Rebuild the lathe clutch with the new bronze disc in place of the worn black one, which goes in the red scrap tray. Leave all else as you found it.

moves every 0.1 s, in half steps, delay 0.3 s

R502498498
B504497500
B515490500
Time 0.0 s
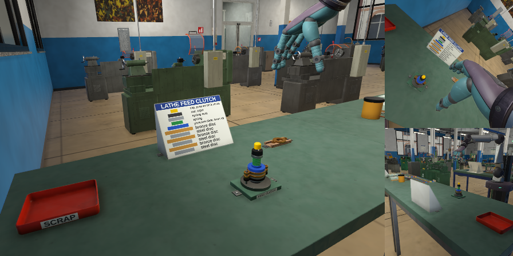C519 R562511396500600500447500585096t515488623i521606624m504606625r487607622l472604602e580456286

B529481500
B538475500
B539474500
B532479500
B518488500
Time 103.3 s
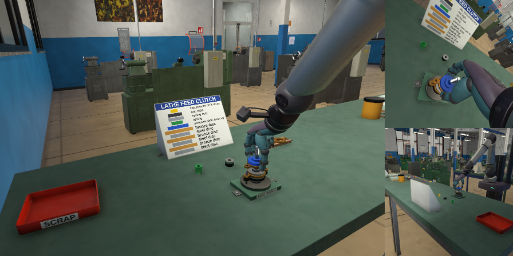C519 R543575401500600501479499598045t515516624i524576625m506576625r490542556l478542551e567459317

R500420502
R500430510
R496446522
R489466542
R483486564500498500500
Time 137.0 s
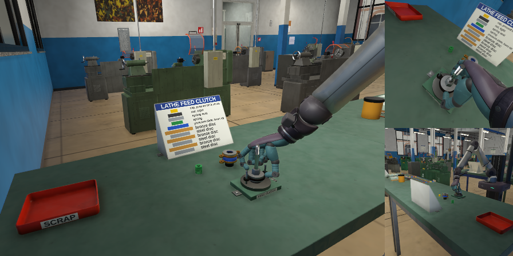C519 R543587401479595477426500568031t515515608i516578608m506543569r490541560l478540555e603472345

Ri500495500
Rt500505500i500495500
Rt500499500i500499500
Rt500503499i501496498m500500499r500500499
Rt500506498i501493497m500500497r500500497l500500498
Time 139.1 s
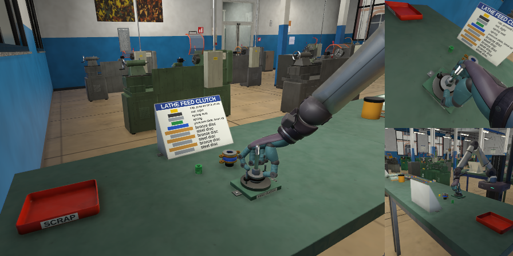C519 R543587401479595477426500568025t516519607i516575608m506544563r490541557l479541551e603472345

R500472498
R500478498
R500486498
R500492498
hold
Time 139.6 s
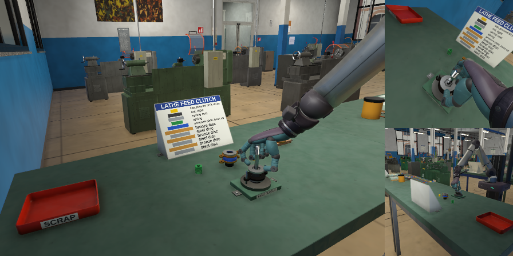C519 R543582401479595477426500568026t516519607i516575608m506545563r490542556l478542551e601469342

hold
hold
hold
R502488498
R502474498
R502454498
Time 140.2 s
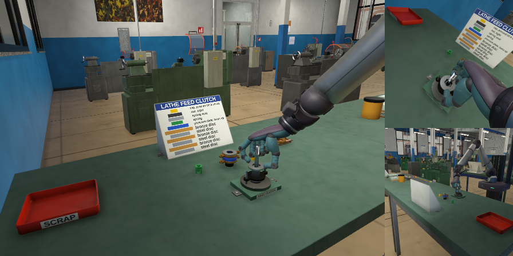C519 R543580401479595477426500568026t516519607i516575608m506545563r490542556l478542551e600469340

R500436498
R500424498
R500418498
R500418498
R502420500
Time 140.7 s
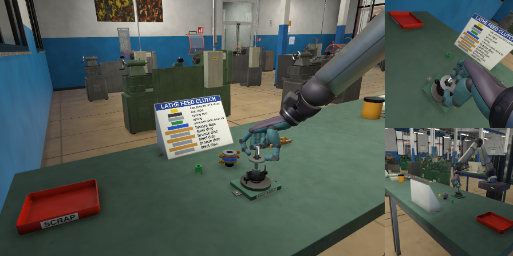C519 R543573401479595478426500568026t516519607i516575608m506545563r490542556l478542551e598466336

R506430506498502500500
R514446516498506500500
R527466533500512500500
R539482549500518500500
R553492565500526500500
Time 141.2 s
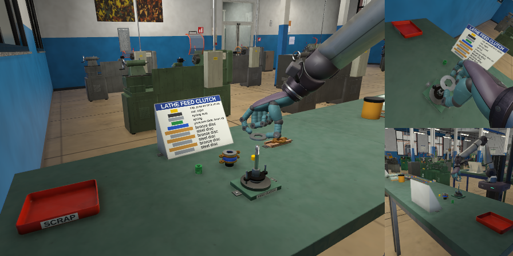C519 R543557402479595477427500568026t516519607i516575608m506545563r490542556l478542551e594461326

R560496577500530500500
R564498583500532500500
R566498587500532500500
R568500588502534500500
R568500588502534500500
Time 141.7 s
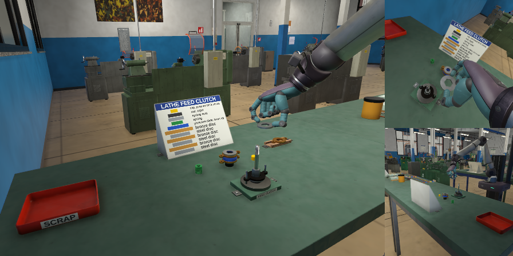C519 R552554414476595481438500579026t516519607i516575608m506545563r490542556l478542551e594462328

R568500588502534500500
R566498587500534500500
R566498587500532500500
R566498585500532500500
R566498585502534500500
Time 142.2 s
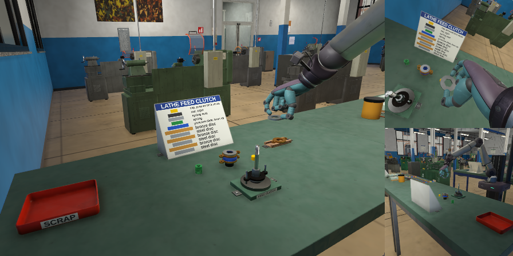C519 R566554433472595487458500591026t516519607i516575608m506545563r490542556l478542551e597466336

R566498585502534498500
R564502587502534498500
R564508585502534500500
R560524579500536500500
R554540571500538500500
